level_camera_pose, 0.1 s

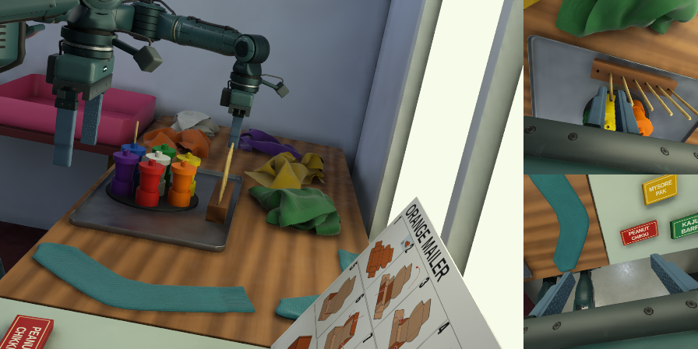R -200 259 909, 0 100 0, -4 0 -100, 110. L 4 369 1538, -2 100 2, -2 2 -100, 14. Base. Camera 1292, 5 27 96, 98 -18 0
R450565477500600500496500400110 L501592635498600502498502400014 B500500500

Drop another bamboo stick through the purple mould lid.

L501592635498600502498502400000
